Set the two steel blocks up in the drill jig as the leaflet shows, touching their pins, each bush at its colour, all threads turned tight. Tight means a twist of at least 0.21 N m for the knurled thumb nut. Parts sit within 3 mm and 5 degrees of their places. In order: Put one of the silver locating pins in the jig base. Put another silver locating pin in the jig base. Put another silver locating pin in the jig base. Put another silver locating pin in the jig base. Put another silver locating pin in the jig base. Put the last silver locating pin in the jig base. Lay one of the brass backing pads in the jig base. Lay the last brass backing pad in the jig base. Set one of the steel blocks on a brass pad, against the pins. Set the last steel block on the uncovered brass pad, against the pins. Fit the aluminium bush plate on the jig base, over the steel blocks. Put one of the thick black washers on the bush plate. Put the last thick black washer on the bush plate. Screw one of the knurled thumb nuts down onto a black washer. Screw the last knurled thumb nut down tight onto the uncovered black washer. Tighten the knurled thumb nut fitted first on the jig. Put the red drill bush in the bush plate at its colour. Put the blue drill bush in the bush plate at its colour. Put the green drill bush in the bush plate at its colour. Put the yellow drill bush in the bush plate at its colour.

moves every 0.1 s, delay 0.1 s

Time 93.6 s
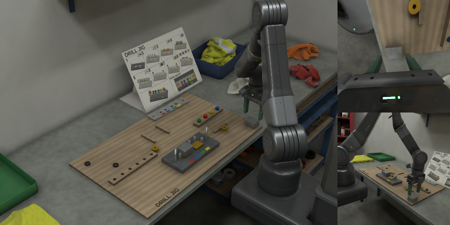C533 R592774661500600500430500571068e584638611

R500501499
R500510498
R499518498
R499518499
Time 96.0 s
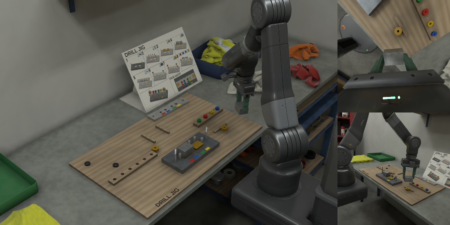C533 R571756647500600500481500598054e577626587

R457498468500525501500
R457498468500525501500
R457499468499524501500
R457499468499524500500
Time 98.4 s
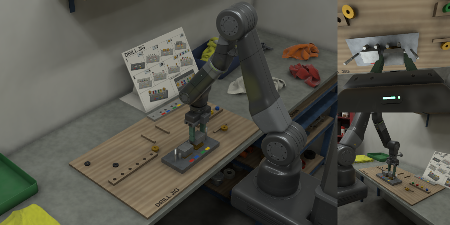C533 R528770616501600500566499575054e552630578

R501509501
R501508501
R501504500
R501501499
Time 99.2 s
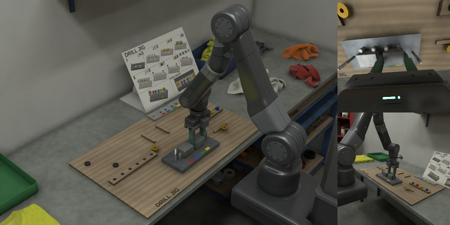C533 R528775616500600500566500575054e548633581

hold
R501500499500500500510
R501500499500500500508
hold
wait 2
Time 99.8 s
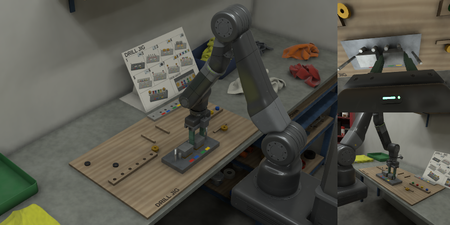C533 R528775616500600500566500575057e548633581

hold
R501495500
R501488500
R498482507500498500500
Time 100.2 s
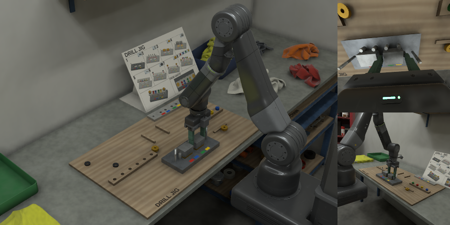C533 R528774616501600500566500575062e549633581

R493479519500495500500
R488482531500490500503
R484490540500483500500
R482498546500477500500
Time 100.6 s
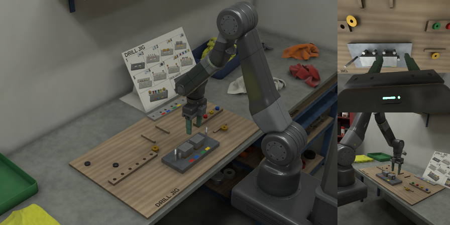C533 R524766626500600500557500582062e553631581

R482502547500474500500
R482503546500473500500
R482504546501473501500
R483504547501473501500
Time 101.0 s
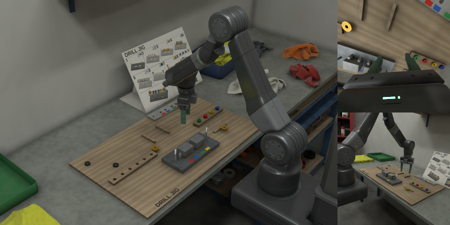C533 R515767650500600500516500599065e547641595

R483504546500472500500
R482504546500472500500
R481504546501473500500
R482505546501473501500
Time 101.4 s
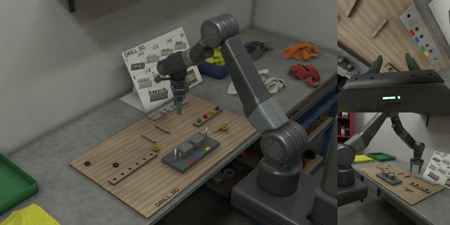C533 R508769668500600499479501598065e543649604

R482508545501472501500
R485512541501474500500
R487515534501476500500
R491516523500480501500
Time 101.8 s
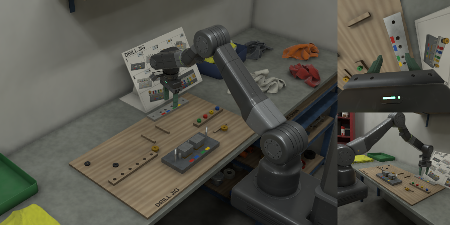C533 R499774689501600500438501579065e537668618

R496514511500487501500
R499508504501493500500
hold
R499500499
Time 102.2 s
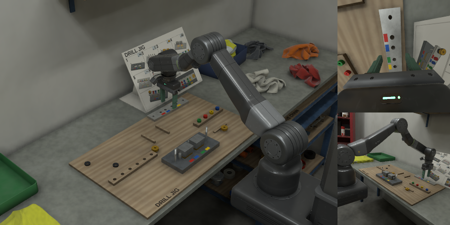C533 R498779692500600500428501570065e535673621

hold
R500499499
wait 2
R500498499
hold
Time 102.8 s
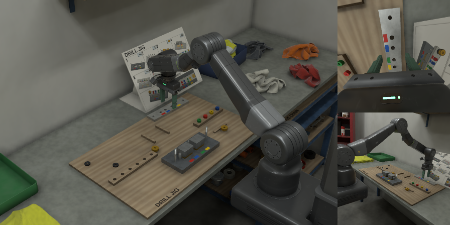C533 R498779692500600500428500570065e535673621

hold
hold
R501508499
R501517498
R501518498
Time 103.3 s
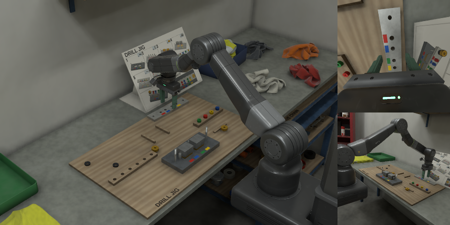C533 R498781692500600500429500570065e535674621

R501513499
R501506499
hold
hold
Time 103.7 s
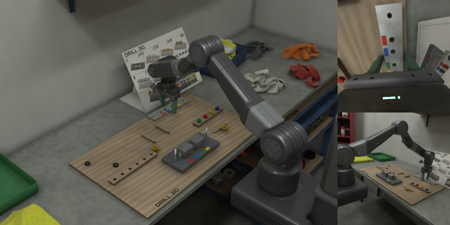C533 R498786692500600500429500570065e534677622

R500499499500500500460
R500499499500500500460
R501499499500500500460
R501499499500500500460
R501499499500500500490
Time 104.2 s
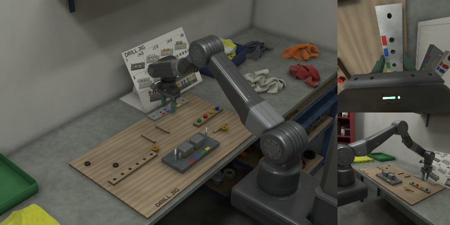C533 R498786692500600500428500570050e534677622

R500499499500500500490
R500499499500500500490
hold
R501498499
R501491497
R502483493
R506475480
R510471466500499500500
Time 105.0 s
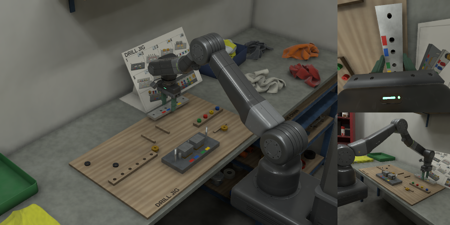C533 R499781688500600500429500570050e536670619

R512473456
R513478452500499500500
R514482451500499500500
R515484451
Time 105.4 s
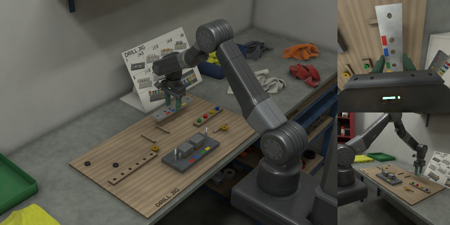C533 R504772670500600500428500569050e539656609

R515485451499499500500
R514484450
R514484450500499500500
R514485450
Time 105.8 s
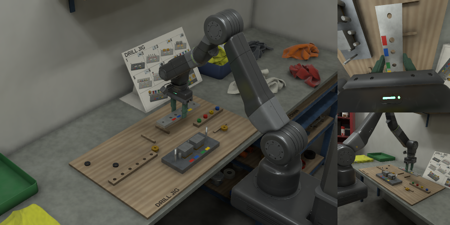C533 R510766649500600500427500568050e545642596

R515485451500499499500
R515485451
R515487450499499500500
R515491451
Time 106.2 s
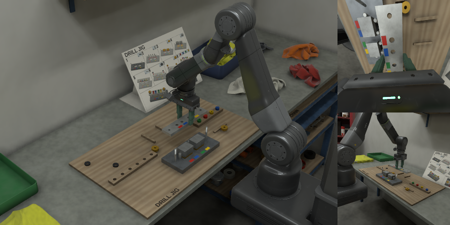C533 R517760627500600501426500567050e552632581

R513498456499499500500
R510505464
R506509479500499500500
R503510492
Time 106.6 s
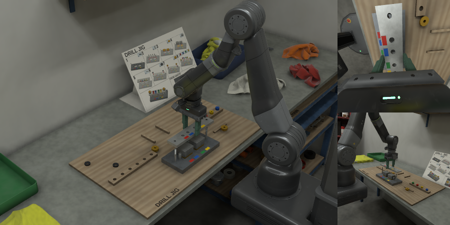C533 R522760610500600500425500566050e557626570

R502506498
hold
hold
hold
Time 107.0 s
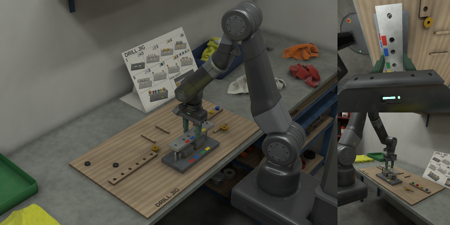C533 R522763609500600500425500566050e555627571

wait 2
R500499500
R500500500
R501500500
hold
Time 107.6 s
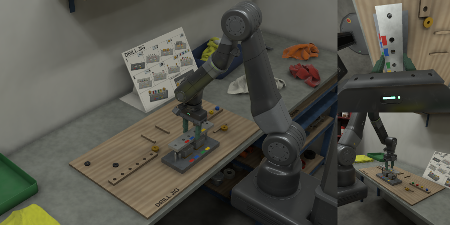C533 R522763609500600500425500566050e555627571

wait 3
R500499500
R500501500500501500500
R501503499
R501504499
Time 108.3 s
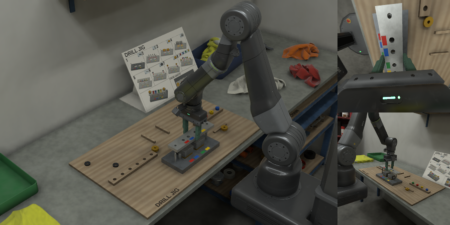C533 R522765609500600500425500567050e554628571

R501504499
R501504500
R501504500
R501504499
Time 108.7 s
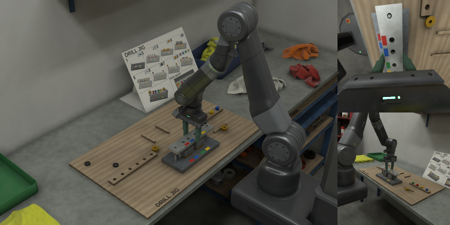C533 R522767609500600500425500566050e552629573

R501504499
R501504500
R501504500
R501504499
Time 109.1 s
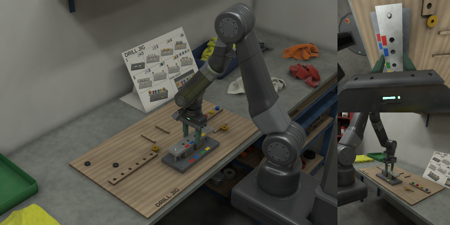C533 R522769609500600500425500566050e550630574

R501504499
R500502500
R500500500
hold
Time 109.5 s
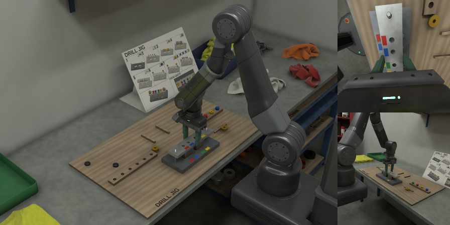C533 R522771609500600500425500566050e549631575

hold
R501500499500500500510
R501500499500500500508
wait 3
R501500500
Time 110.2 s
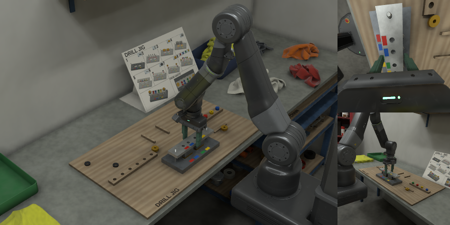C533 R522771609500600500425500566058e549631575

R501497500
R500489500
R494483498
R478481494500499500500
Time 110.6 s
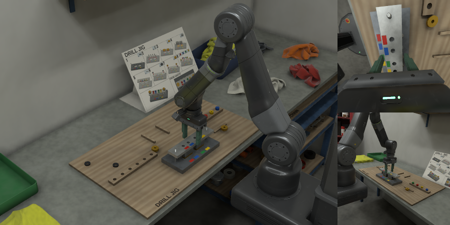C533 R521767609500600500425500566058e551629573

R461485490500498500480
R452493487500497500500
R449501486500497500500
R448505487500497500500
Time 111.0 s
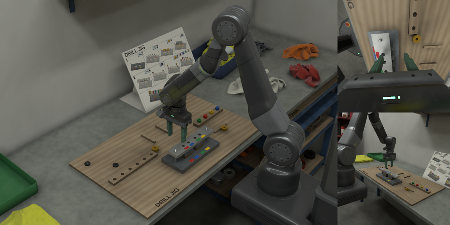C533 R504764605501600500423500564058e547630569

R448507487500497501500
R449507487500496501500
R449506487500496501500
R449507487500497501500
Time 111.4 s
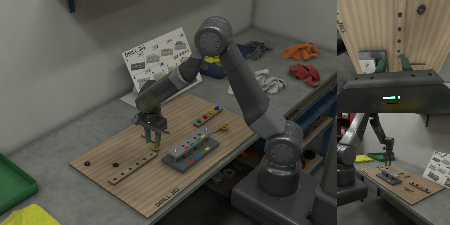C533 R478767598501600500419500559038e531640566

R449508487500497501500
R450510487499496501500
R453514488499496501500
R460519490500497500500
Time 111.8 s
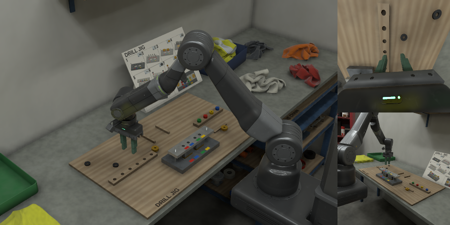C533 R458771593500600500417501555038e521648564

R470521493500497500500
R484518496500498501500
R495512499
R500505500
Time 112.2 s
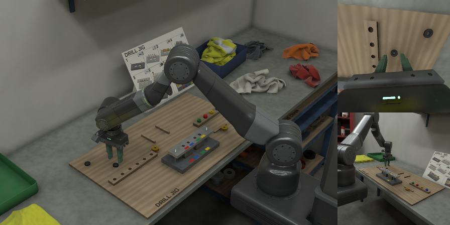C533 R447780591501600500415501552038e510660563

R501501500
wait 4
R502498500
hold
hold
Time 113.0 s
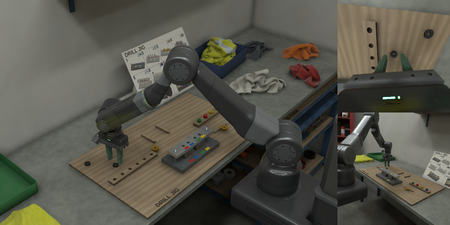C533 R447780591500600500415500552038e510660563

hold
R501507501
R501513501
R501514501
R501509500
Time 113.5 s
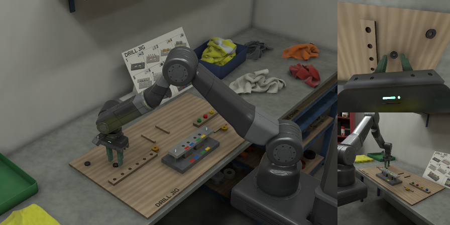C533 R447784591501600500415500552038e509662563

R502504500
hold
R501499500
R501499500500500500462
hold
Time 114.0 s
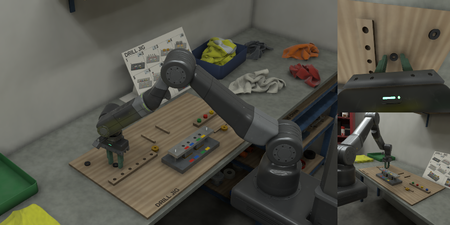C533 R447786591500600500415500552038e508664563

hold
hold
hold
hold
hold
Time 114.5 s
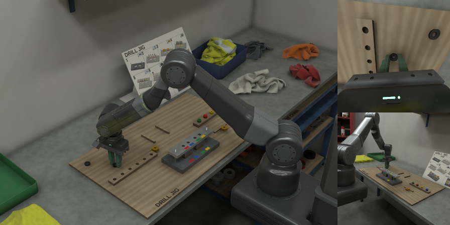C533 R447786591500600500415500552022e508664563

hold
R501498500
R503492500
R507484500500499500500
R520477500500498500500
R533473500500497500500
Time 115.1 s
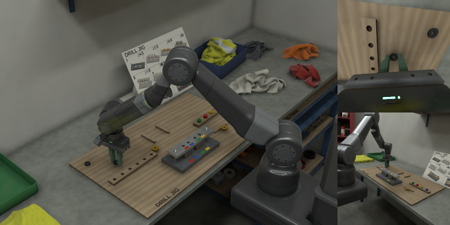C533 R449782591500600500414500551022e509661563

R542473500500496500500
R545476500500496500500
R547479500500496500500
R548480500500496500500
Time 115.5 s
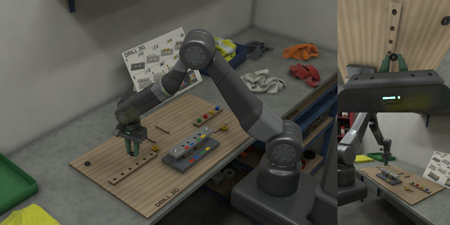C533 R467771591500600500411500547022e522647562

R549481500500496499500
R549481500500496499500
R549483500500496500500
R549486500500496500500
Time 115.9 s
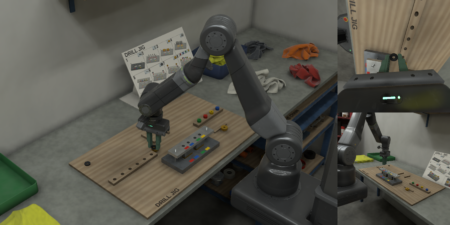C533 R490762591500600500408499540022e541632561

R544493500500497499500
R536500500500497499500
R521506500
R509509500
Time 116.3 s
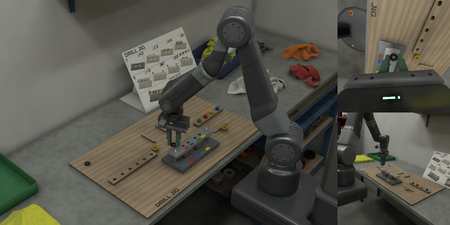C533 R506762591500600500407500536022e549628561

R503507500
R501502500
hold
hold
hold
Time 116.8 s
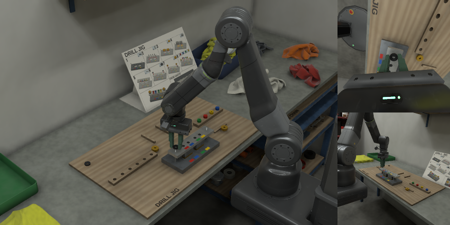C533 R506764591500600500407500536022e548628561

hold
R500500500
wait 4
R500501500
R500502500
R501504500
